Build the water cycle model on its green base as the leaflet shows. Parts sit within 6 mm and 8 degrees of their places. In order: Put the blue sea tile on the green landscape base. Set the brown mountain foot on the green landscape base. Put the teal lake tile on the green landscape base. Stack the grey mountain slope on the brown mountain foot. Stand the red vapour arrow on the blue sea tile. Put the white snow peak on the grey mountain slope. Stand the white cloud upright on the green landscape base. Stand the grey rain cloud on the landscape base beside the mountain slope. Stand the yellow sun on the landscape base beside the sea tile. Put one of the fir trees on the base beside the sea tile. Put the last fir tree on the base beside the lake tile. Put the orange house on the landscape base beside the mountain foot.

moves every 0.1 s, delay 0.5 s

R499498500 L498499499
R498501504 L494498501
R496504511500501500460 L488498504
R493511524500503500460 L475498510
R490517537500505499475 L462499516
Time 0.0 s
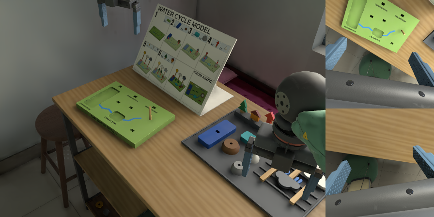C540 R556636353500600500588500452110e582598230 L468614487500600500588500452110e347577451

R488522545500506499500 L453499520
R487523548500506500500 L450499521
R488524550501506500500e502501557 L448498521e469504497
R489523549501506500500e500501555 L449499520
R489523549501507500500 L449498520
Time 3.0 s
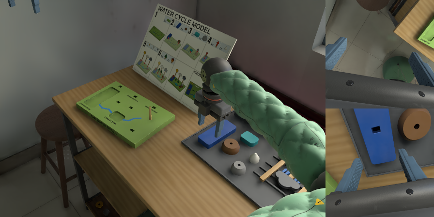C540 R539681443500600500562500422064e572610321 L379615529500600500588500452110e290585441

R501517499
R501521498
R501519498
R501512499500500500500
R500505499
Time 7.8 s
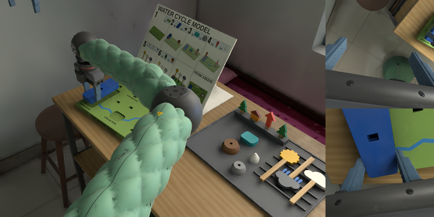C540 R436684493497600507573506432053e507614383 L380614528500600500588500452110e291584441

R501503499
R500504499
R500503499
R500502498
hold
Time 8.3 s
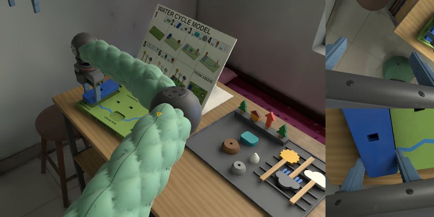C540 R436685493497600506573506432053e507615383 L379614529500600500588500452110e291584441

R501500497500499500500
R501499497
R500500497499500499500
R500499498497500498500
R500500499496500498500
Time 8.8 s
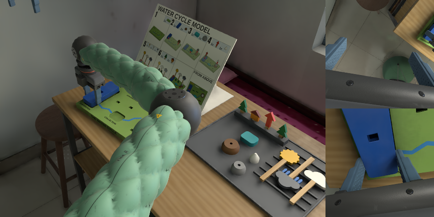C540 R436688493497600506573506432053e507616383 L379614529500600500588500452110e291584441

R500501499496500499500
R500501499497500499500
R500501499
R500501499
hold
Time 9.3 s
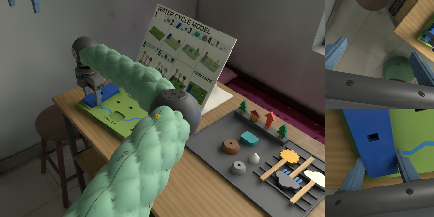C540 R436688492499600504573504432053e506616383 L380614528500600500588500452110e291584441

hold
hold
R500499499500500500511
hold
hold
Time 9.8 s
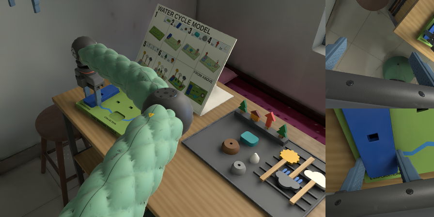C540 R436690492500600500573500432053e502617385 L379614528500600500588500452110e291584441

hold
R501495498
R502488498
R507478496500500500506
R518468490
R531465484
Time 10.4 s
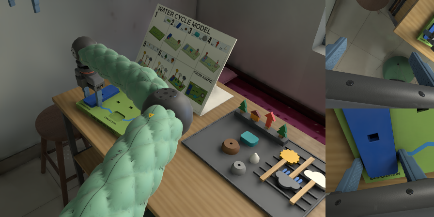C540 R436690492500600500573500432064e502617385 L379614528500600500588500452110e291584441

R542470480
R546479478
R548486478
R548489477
R551491476
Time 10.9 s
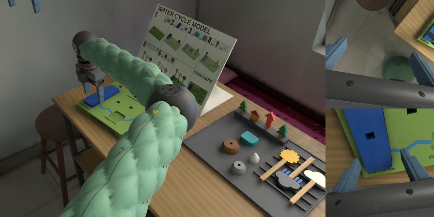C540 R439683491500600500573500432070e507613383 L379615529500600500588500452110e291584441

R550493476
R551496476e531500476
R550497476e529501475
R552497475e529501473
R551498476
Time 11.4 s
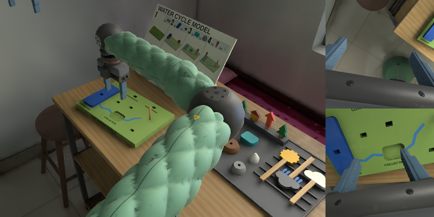C540 R462672480500600500573500432070e529607371 L379614528500600500588500452110e291584441

R550498477
R550499476
R550500476
R551501476
R551501476
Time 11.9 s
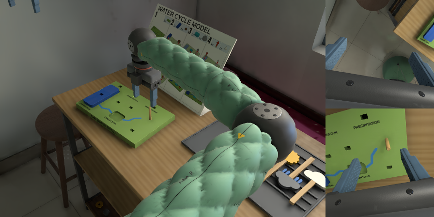C540 R489671467500600500573500432070e548605354 L379614528500600500588500452110e290585441

R550502476
R550503476e517504474
R551505475e515503475
R549507476
R549511476
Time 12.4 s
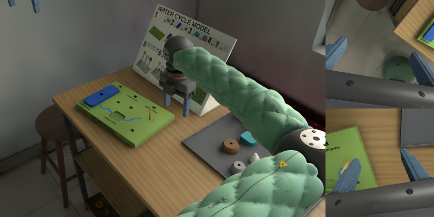C540 R515671454500600500573500432070e562605336 L379614528500600500588500452110e290585441

R545515478
R537517483
R523518489
R509514495
hold
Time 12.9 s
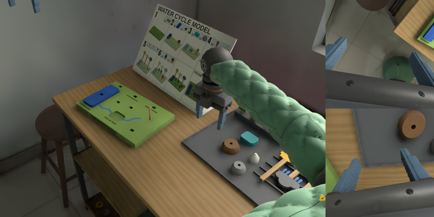C540 R541674442500600500573500432070e573606319 L379614528500600500588500452110e290585441

hold
hold
hold
R501504498
R500510499
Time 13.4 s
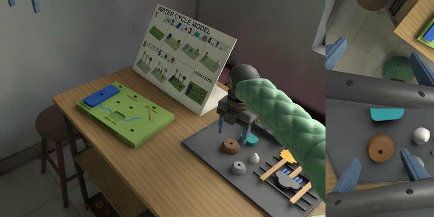C540 R556683434500600500573500432070e577610310 L379614528500600500588500452110e290585441

R500516499
R500519499
R500518498
R500512499
R500506499e496504508
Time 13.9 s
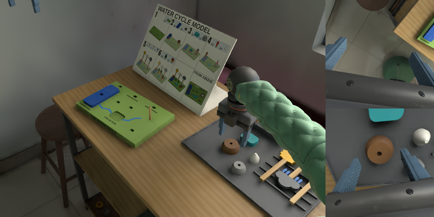C540 R556684434500600500573500432070e577611309 L380614528500600500588500452110e290585441

hold
hold
R500499499500500500478
hold
hold
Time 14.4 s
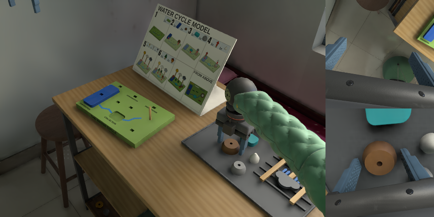C540 R556693434500600499573500432070e576615310 L380614528500600500588500452110e290585441

hold
R500497499
R499492499
R495485501
R484477506
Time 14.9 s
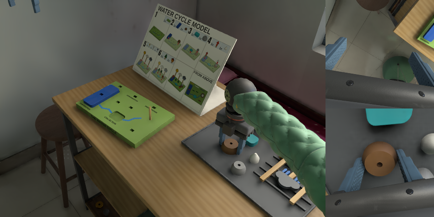C540 R556693434500600500573500432057e576614311 L379614528500600500588500452110e290585441

R471473512
R461474517
R457478519
R454482519e481495536
R455484519
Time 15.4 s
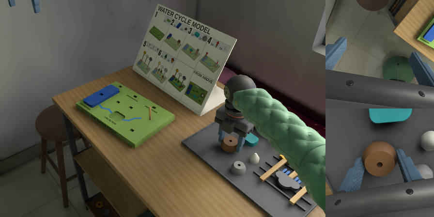C540 R555690435500600500573500432056e576613311 L380614528500600500588500452110e290585441

R454484520
R454485519
R454485519
R452486520
R452488521
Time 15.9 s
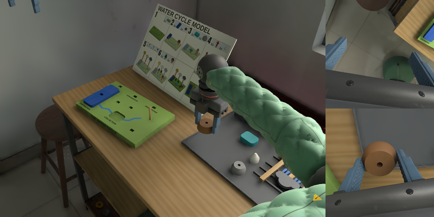C540 R534679445500600499573499432056e571609322 L379614529500600500588500452110e290584441

R454491520501500500500e470499536 Le511502505
R455494519e469499536
R460498517
R473503511
R488508504
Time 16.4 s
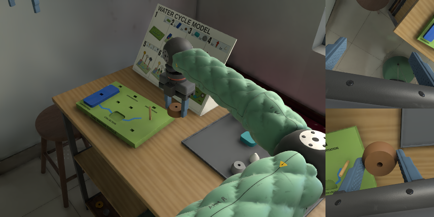C540 R509672457500600499573499432056e561606339 L379614529500600500588500452110e290584441

R497506500
hold
hold
hold
hold
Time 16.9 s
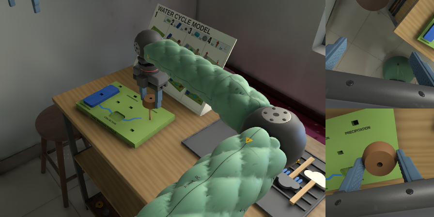C540 R491672466501600500573499432056e549605353 L379615529500600500588500452110e291584441

R500500499
R500502499
R500504499
R500504499
R500504498
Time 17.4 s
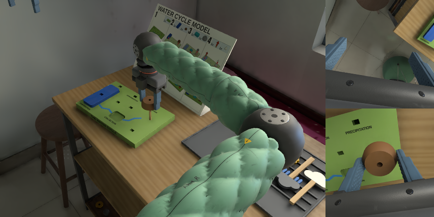C540 R490673466500600500573500432056e549606353 L379614528500600500588500452110e290584441

R500504498
hold
hold
hold
R500503499
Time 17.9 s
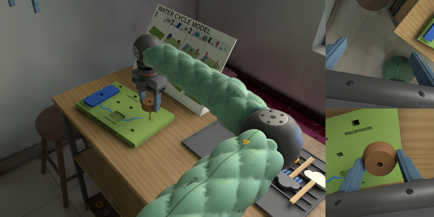C540 R490675466500600500573500432056e549607354 L379614528500600500588500452110e290584441

R500508499
R500514498
R500518499
R500521499
R500519499
R500514498
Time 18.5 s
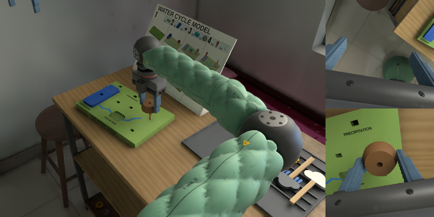C540 R490677466500600500573500432056e549608354 L379614528500600500588500452110e290584441

R500508499500500500512
R500503499
hold
hold
R501497499
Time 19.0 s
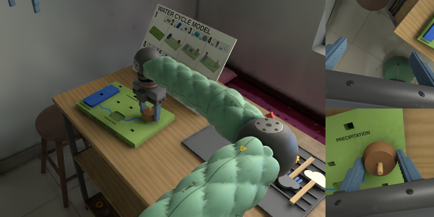C540 R490687466500600500573500432056e548613354 L380614528500600500588500452110e291584441

R501490499
R502481498
R504467498
R509455496
R517451494500501500500
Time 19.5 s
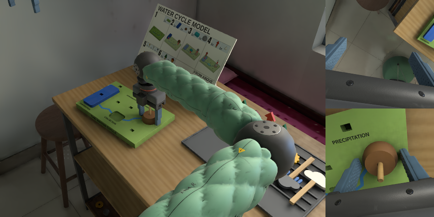C540 R490690466500600500573500432068e548614354 L379614528500600500588500452110e290584441

R527455492500502500497
R538465489500502501500
R546475487500502500500
R553486486500503500500e516496481
R553495486500503500500e515498481
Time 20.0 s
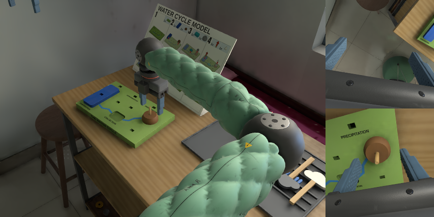C540 R492675465501600500573500432068e549608353 L379614528500600500588500452110e290584441

R554502485500503500500e514506483
R552507485e513509482
R551510485500502500500
R552512486500503500500
R551512486500503500500
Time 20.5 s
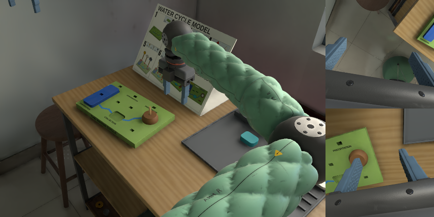C540 R514661459500600500570500429065e559601342 L380614528500600500588500452110e291584441

R552514485500503500500
R552515485500503500500
R550516486
R548519487500502499500
R543520488500502499500e501511497
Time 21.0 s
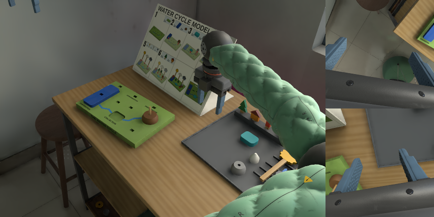C540 R541666452500600500567500426065e568603328 L380614529500600500588500452110e290585441

R530519491500502500500 Le510499505
R516514495e497509505
R506511497
hold
hold
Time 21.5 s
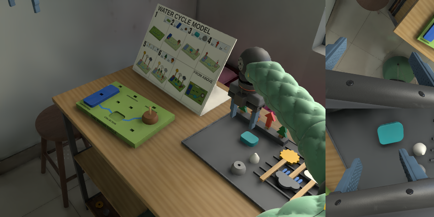C540 R567676445500600500563500423065e573608318 L380614528500600500588500452110e290585441

R500499498
R500500498
R500504498
R500509499
R500515499
